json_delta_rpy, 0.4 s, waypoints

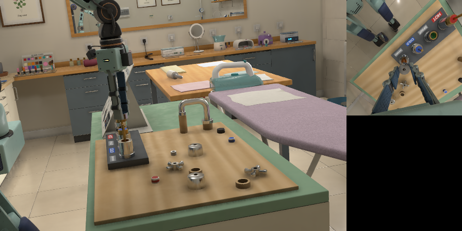R 410 16 175, 1 0 -100, 47 88 0, 35. Base. Camera 365 -1171 436, 16 96 -24, 98 -19 -10

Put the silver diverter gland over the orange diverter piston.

{"arm": {"position": {"x": -0.3, "y": -0.6, "z": -12.4}, "grip": 0.19}, "base": {"forward": -0.1, "left": 0.2, "turn_left": 0.0}}
